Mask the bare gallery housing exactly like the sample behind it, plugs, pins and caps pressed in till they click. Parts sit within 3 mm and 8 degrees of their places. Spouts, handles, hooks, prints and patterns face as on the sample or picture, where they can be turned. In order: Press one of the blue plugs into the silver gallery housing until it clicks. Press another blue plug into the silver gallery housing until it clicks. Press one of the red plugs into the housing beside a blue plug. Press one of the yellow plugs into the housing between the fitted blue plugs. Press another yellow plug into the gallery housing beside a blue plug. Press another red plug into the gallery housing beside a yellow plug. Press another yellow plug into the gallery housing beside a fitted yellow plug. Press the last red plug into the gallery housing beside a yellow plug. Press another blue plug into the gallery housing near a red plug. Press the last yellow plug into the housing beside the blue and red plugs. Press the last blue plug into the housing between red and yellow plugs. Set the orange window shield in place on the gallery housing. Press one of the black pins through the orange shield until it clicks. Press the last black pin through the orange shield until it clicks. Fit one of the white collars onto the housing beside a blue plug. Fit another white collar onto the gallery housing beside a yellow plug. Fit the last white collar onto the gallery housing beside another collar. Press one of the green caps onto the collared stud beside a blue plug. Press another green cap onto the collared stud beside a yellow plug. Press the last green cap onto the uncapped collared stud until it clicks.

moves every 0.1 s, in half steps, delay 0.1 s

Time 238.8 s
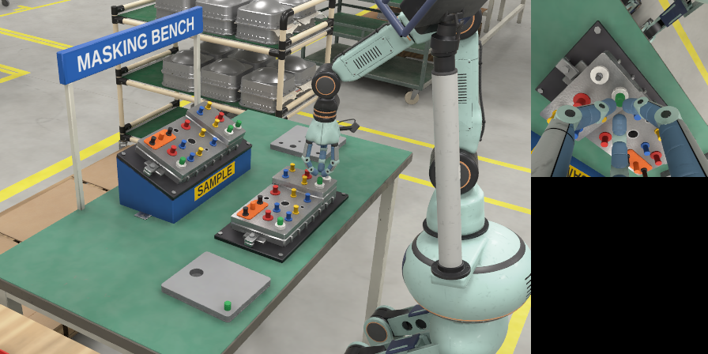C528 R540712655499600500479500402009t500488647i510506647m488507647e610601638

R500510500t500505500i495497500m505497500
R500516500t500505500m505497500
R500520500t500501499i497498498m502499499
R500526500t500505497i493496496m506497496
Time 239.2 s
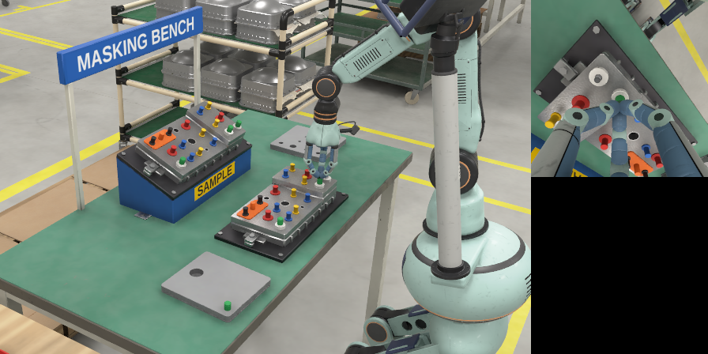C528 R540714655499600500479500402000t500492648i506503647m492504648e609601638

R499532501t500506497
R499530501t500512495i486492493m515493492
Rt500518490i478488486m522488485
Rt500519489i477487485m524487483
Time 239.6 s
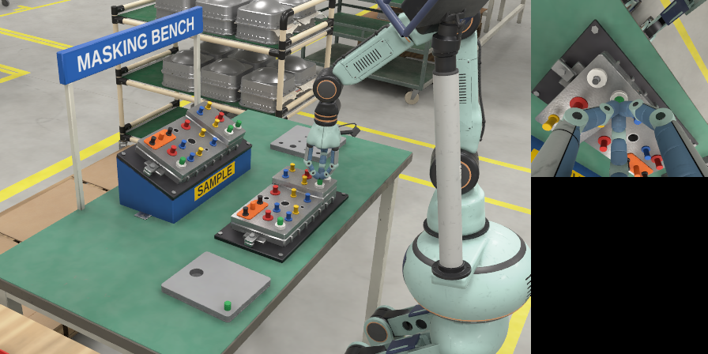C528 R540714655499600500479500402000t500493647i506503645m492504647e609601639

R499530501
R499526501
R499518501
R499506501
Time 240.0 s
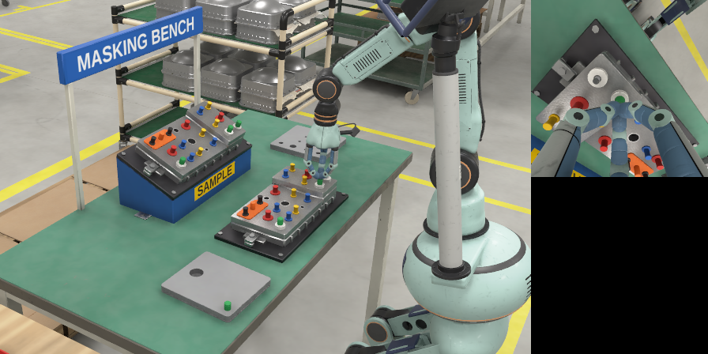C528 R540714655499600500479500402000t500494646i504503645m493504647e609601639

R500494500
R497482494
R489472475500498500500t500515491i481488487m519489487
R476470451i481488486m520489486
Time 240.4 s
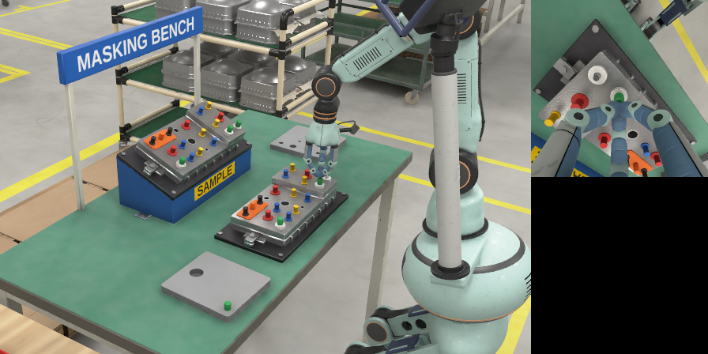C528 R539712654499600500479500402000t500494647i504503646m493503646e610601638

R464476428500498500500t500508494i489493491m512494491
R456484414500496500500t500494499i504501498m498502498
R454492407t500486500i513507500m489507500
R454498404499496499500i513507502m489507501
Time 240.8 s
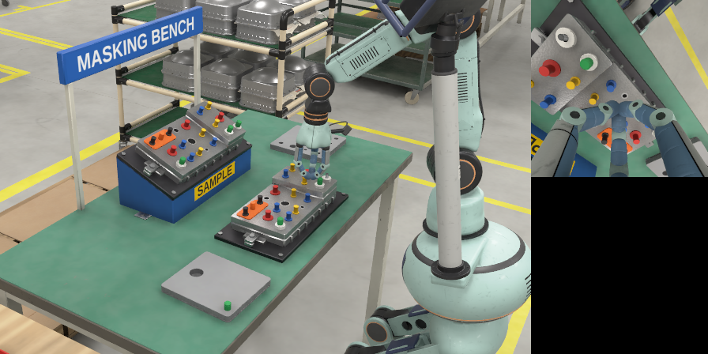C528 R531707638499600501481500402001t500490646i506503645m492504645e608601639

R453500403i510506502
R450500403499496501500
R452500404499494501500
R453502403
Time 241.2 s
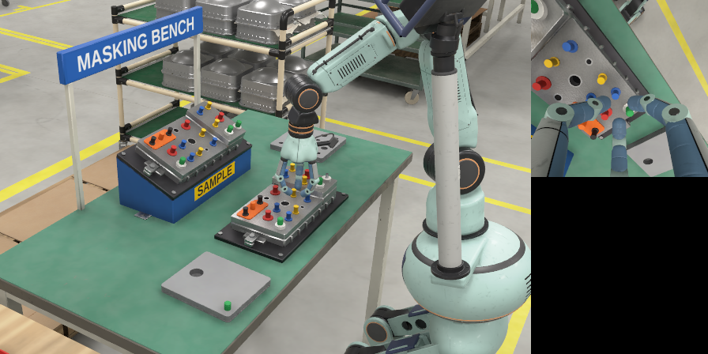C528 R520706616500600501484501401025t500479647i518510647m482510647e596604638

R452502404497496500500
R452500404497494500500
R452500404499494501500
R453502405499496501500
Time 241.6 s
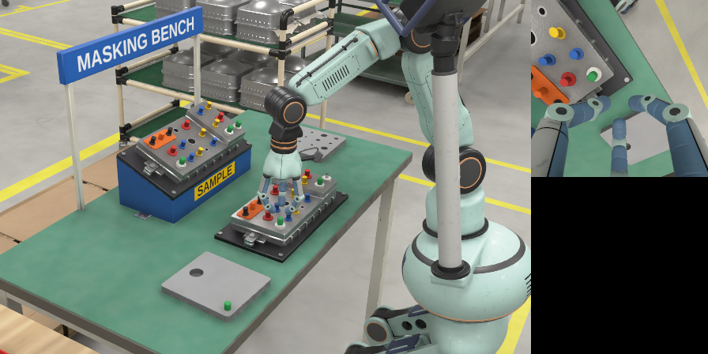C528 R510706595500600500488500401026t500479647i518510647m482510647e583608630

R453502403499496501500
R452502401499496501500
R453502405499496501500
R453502405499494501500
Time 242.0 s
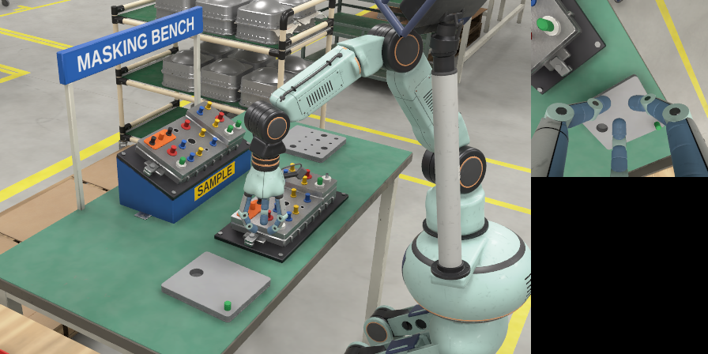C528 R497707570499600500491500400026t500479647i518510647m482510647e568618615

R454506404
R454516404500496500500
R454532410500496500500
R459548420499496501500
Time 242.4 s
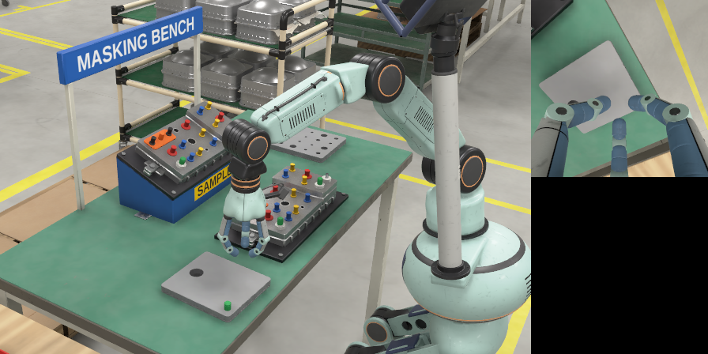C528 R488709552500600501495501400026t500479647i518510647m482510647e559628603

R469562441
R481566462499498501500
R490552482
R497534494
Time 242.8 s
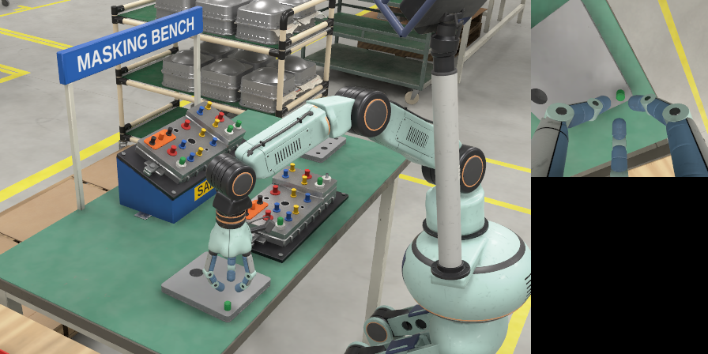C528 R482723540500600501497501400026t500479647i518510647m482510647e551645591

R500518500
hold
hold
R499500501
R499506501
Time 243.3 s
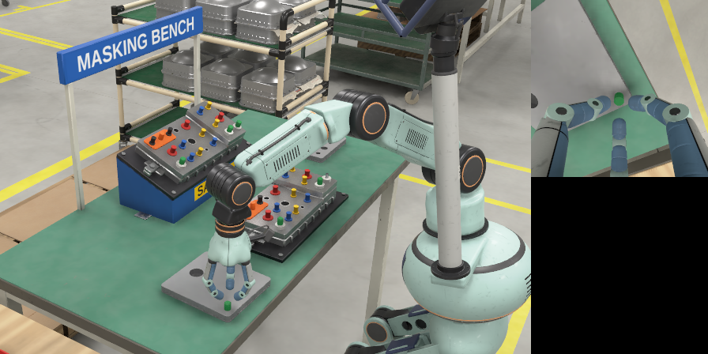C528 R482725540499600500496500400026t500479647i518510647m482510647e551645591

R496516501
R496526501
R497532500t500505500i495497500m505498500
R497528500
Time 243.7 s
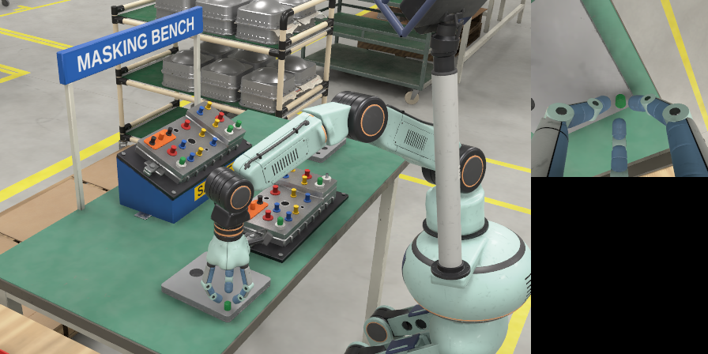C528 R482729540499600500496500400026t500479647i518510647m482510647e550647591

R500520500t500505500i495497500m505497500
R500510500t500505500i495497500m505497500
Rt500505500i495497500m505497500
R500500500t500505500i497498500m503498500
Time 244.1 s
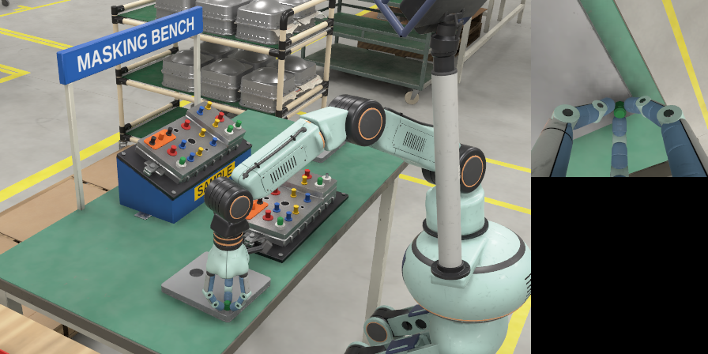C528 R481733540499600500496500400014t500486647i513507647m487507647e549648590

R500498500t500502498i495498497m504498497
R500486500t500505496i491495494m509495494
R501470501t500508495i487493492m513493492
R504444507500502500500i489494493m512494493
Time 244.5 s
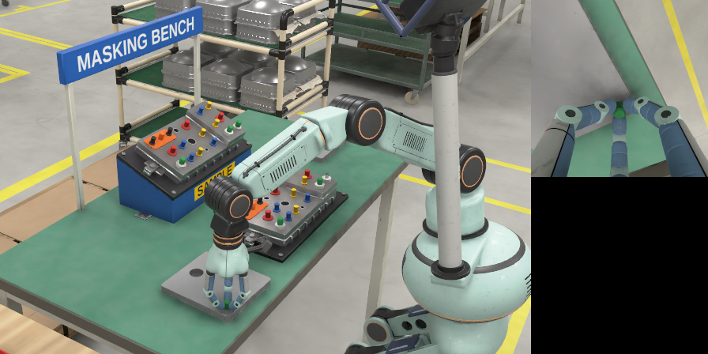C528 R481732540499600500496500400010t500487646i511506647m488507647e549648590

R509424514500504500500
R516414530500508500500i489495494m511494494
R524416549499510499500
R534428571499510499500
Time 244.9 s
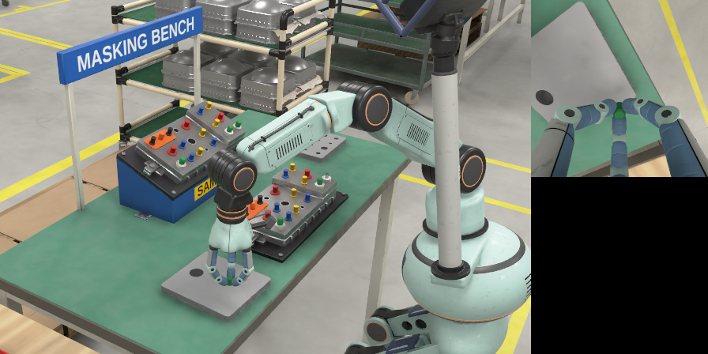C528 R483717544499600500493500400009t500487646i511506646m489506646e553640594

R541448583500510500500
R548468593501512499500
R550486595501512499500
R547494597501512499500
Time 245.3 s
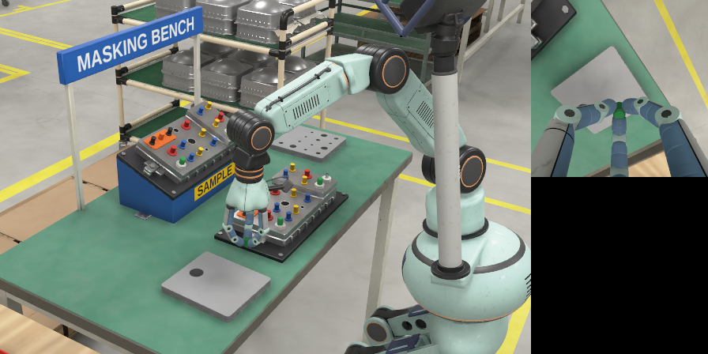C528 R493705561499600499485499401009t500487646i511506646m489506646e563623609

R548498599501512499500
R550500597501512499500
R550500597501514499500
R550500597501514499500
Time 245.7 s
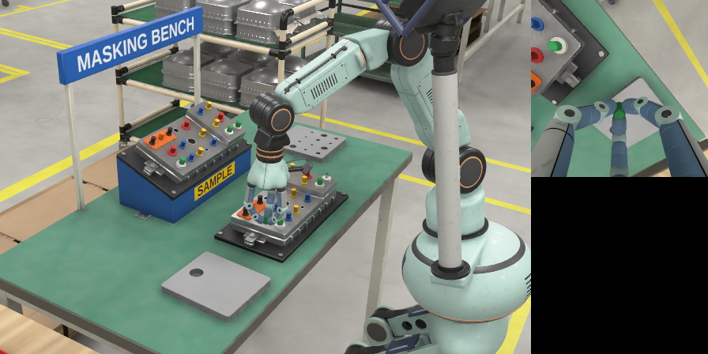C528 R504704583499600499476499403009t500487646i511506646m489506646e575612623

R550500597501514499500
R548500599501514499500
R548500599501514499500
R550500597501512499500
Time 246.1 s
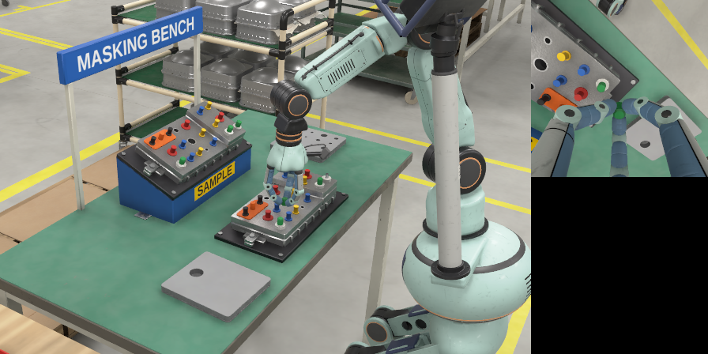C528 R515704605499600499465499406009t500487646i511506646m489506646e589606634

R550498597500512500500
R550498597501514499500
R548500599501514499500
R548500599501512499500
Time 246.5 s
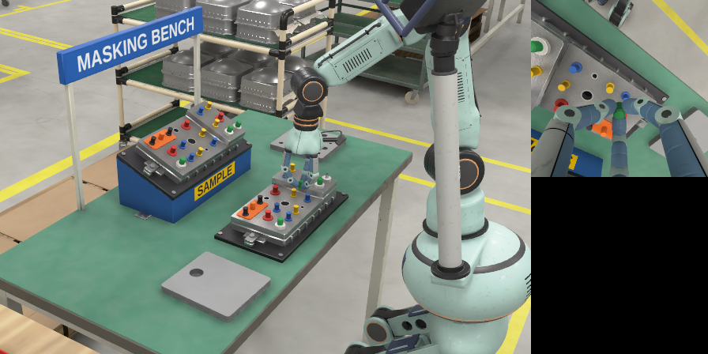C528 R526704626499600499456499410009t500487646i511506646m489506646e603602639

R548502599503510500500
R547504597503510500500
R546508596501510499500
R541518586501508499500
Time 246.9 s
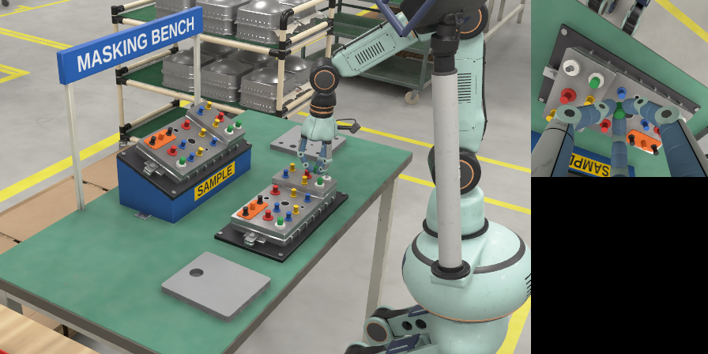C528 R537705648499600499448499414009t500487646i511506646m489506646e613601638

R536526572501506499500
R523528548501504499500
R509526525
R503516511503502500500
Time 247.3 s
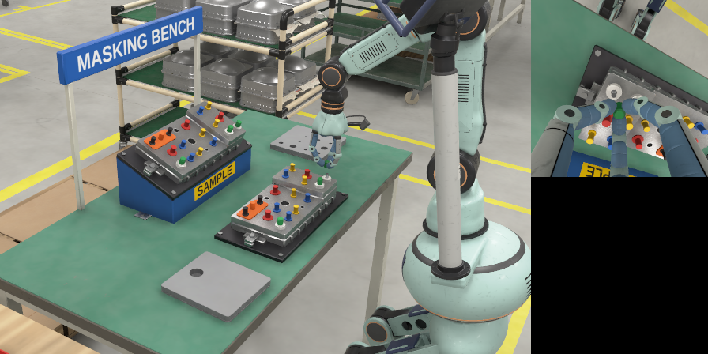C528 R545711664499600499444499417009t500487646i511506646m489506646e612601636

hold
hold
hold
Rt500510496i488494494m513493493
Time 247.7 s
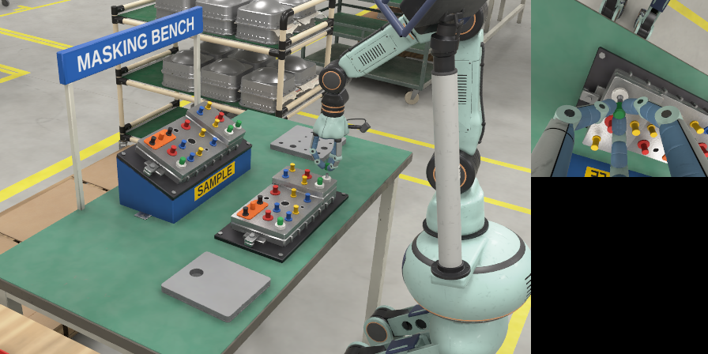C528 R546712665499600500443500418009t500487646i511506646m489506646e612601636

R497504500500500492500t500511494i486493492m515492491
R496508499500500486500
R496512499499500490500m515491491
R499512499t500510495i485492492
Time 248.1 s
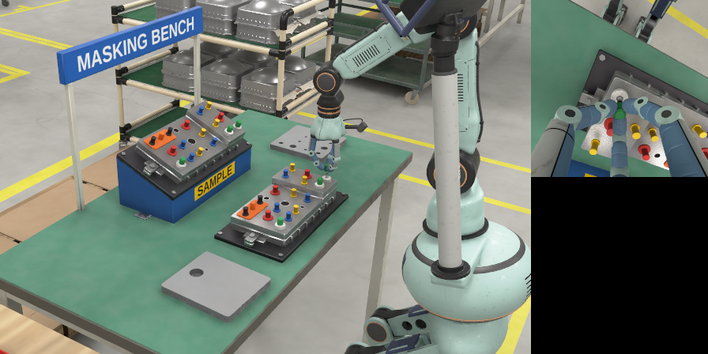C528 R545713665506600500443503418009t500488645i511506646m489507646e609601638

R501510499
R501510499
R500512500
R499512501
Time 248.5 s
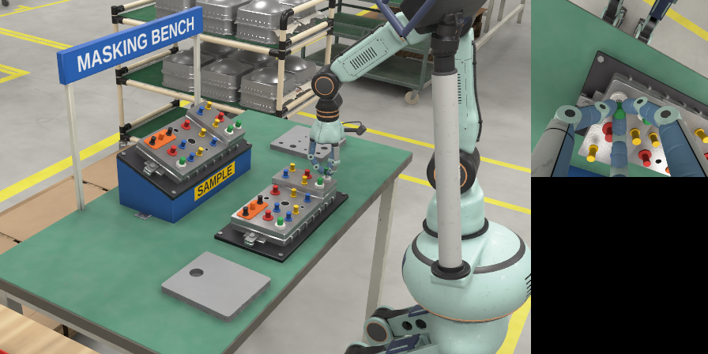C528 R545716664506600499443503418009t500488646i511506646m489506646e607602639

R499512501
R499512501
R497508500i485494491
hold
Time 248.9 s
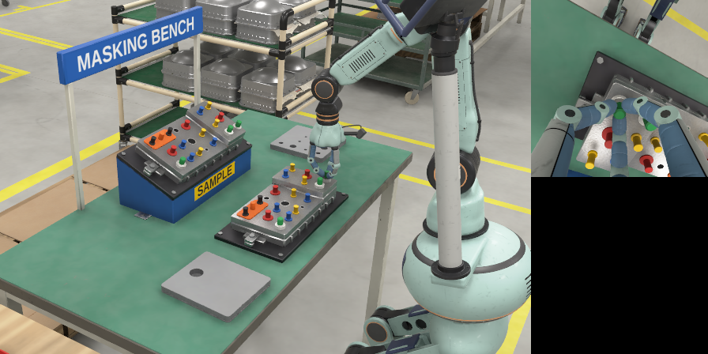C528 R546718665506600499443503418009t500488646i511505646m489506646e605602640

hold
R500500500
hold
hold
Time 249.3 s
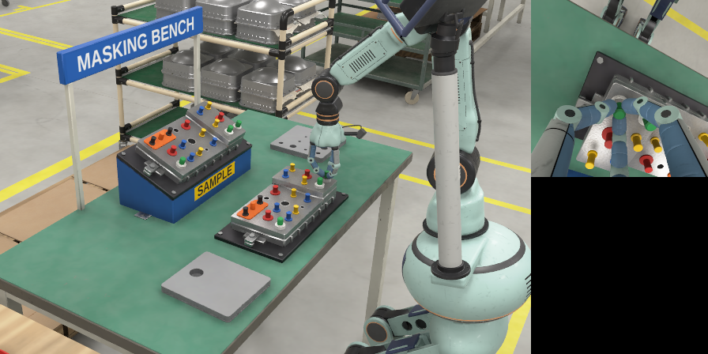C528 R546718665506600499443503418009t500488646i511506646m489506646e605602640

hold
Rt500509496i488495494m512493494
R497502500t500503499i495498498m505497498
Rt500499500i501500500m499500500
Rt500497500i502501500m497502500
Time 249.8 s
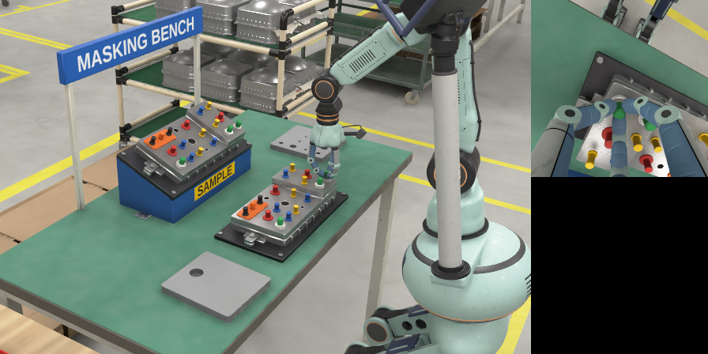C528 R545718665506600499443503418010t500487646i512506647m489506646e605602640

Rt500496500i503502500m496502500
Rm497502500
hold
Ri502502500m499501500
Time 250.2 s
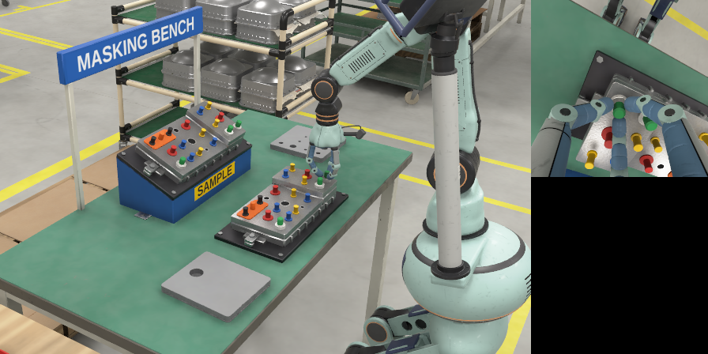C528 R545718665506600499443503418018t500483646i515507647m485508646e605602640

Rt500499500m499501500
hold
R500498500t500499500
R500488500t500499500
R500476500t500504500i496498500m504498500
R503472500500500506500i495498500
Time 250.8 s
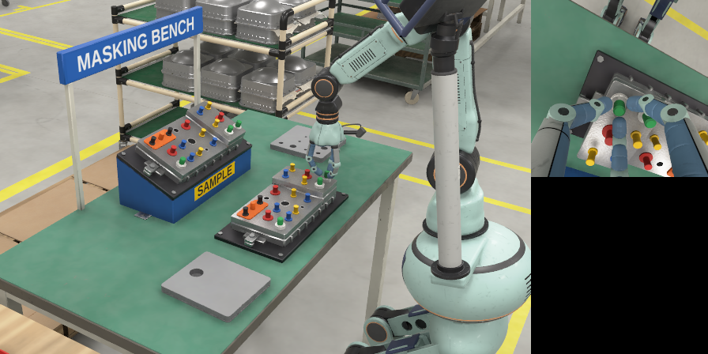C528 R545715665506600499443503418020t500482646i516509647m485509647e607602639

R503472500501500513500t500505500i495498500m504498500
R501482501501500510500t500505500i495497500m504497500
R501496501t500504500i495497500m504498500
R500504500499500501500t500505500i495497500m504497500
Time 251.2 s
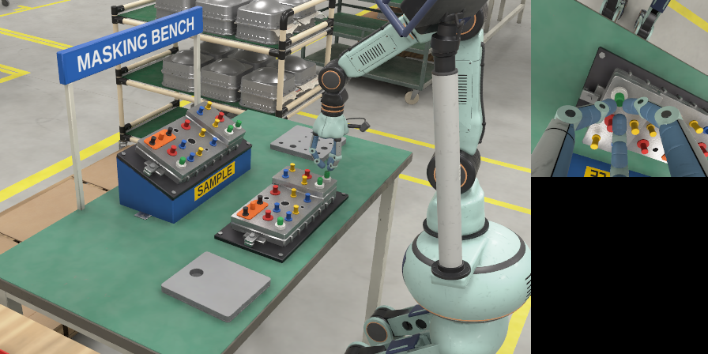C528 R546711665500600500443500418008t500488646i510506647m489506647e612601637

R500508500t500505500i495497500m505497500
R500516500500500500500t500505500i495497500m505497500
R500522500t500503500i498499499m503498500
R500524500t500505498i493496496m506497497
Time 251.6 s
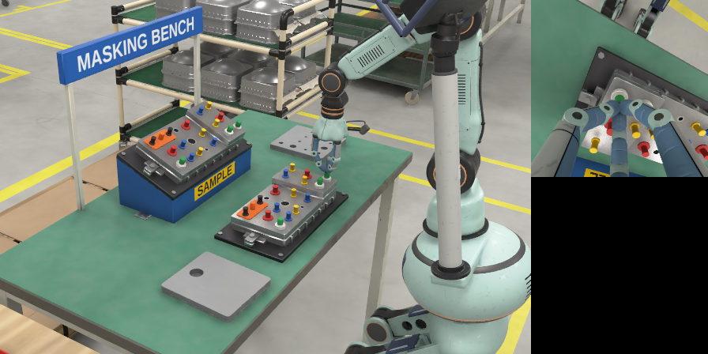C528 R545714665499600500443499418000t500492647i506504648m492504648e611601637

R500530500t500507496i491495495m509495494
R500530500t500513493i484491491m517491489
Rt500519489i477487485m524487483
hold
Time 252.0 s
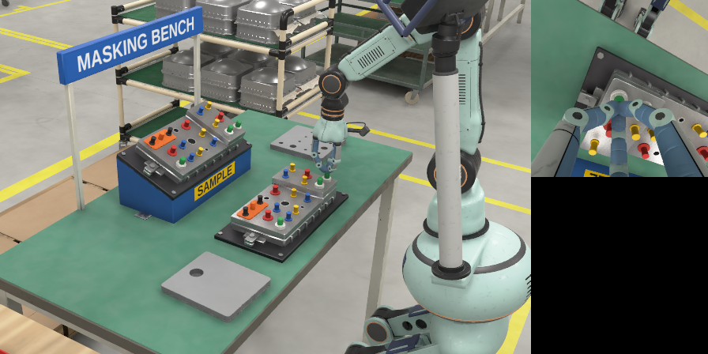C528 R546714665499600500443499418000t500493647i505503645m493503647e610601637

hold
R500518500
R500508500
R500494500
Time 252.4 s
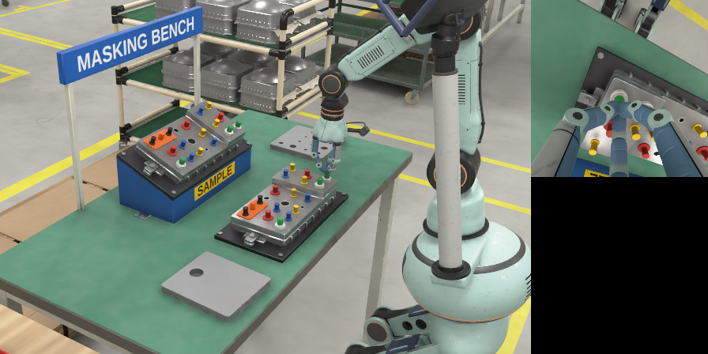C528 R545714665499600500443499418000t500493647i504503645m493503647e611601637

R500478500t500518489
R499452499500504500500i479487484
R494430494500510500500m522488484
R484416487500518500500t500507494i489493491m512494490
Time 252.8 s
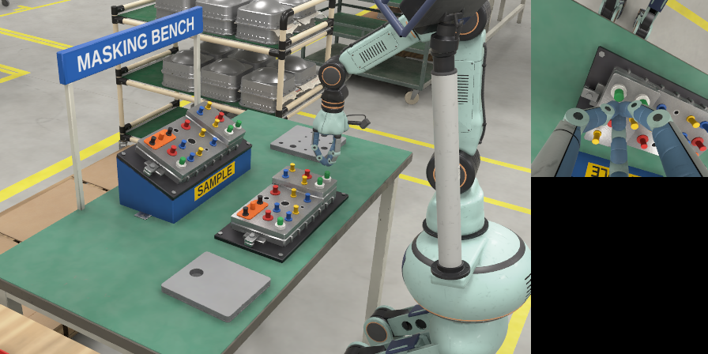C528 R545707664499600500441499419000t500493647i504503646m494503647e614601636

R473408479500524500500t500487499i510505499m492506498
R463412469500528500500t500475500i525514501m478514500
R455416461499530499500t500474501i525515501m477515501
R448426454499528499500i518511501
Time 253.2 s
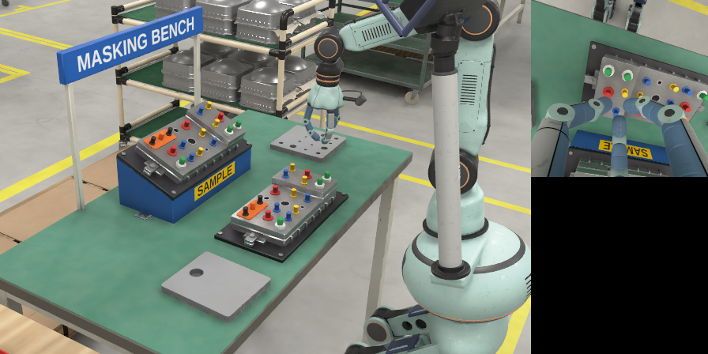C528 R539687659499600500427499432028t500476646i518510646m482510646e619600635

R443434449500528500500
R443444449500524500500
R450456456499518499500
R462470468497512500500
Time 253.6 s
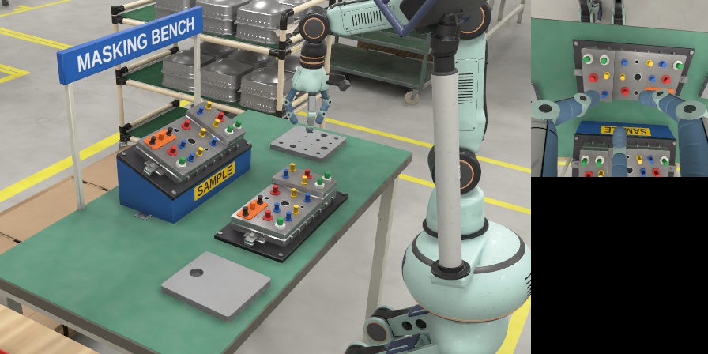C528 R527673648500600501415500447054t500465646i530517646m470518646e614601638

R477482480499506501500
R490490490
hold
hold
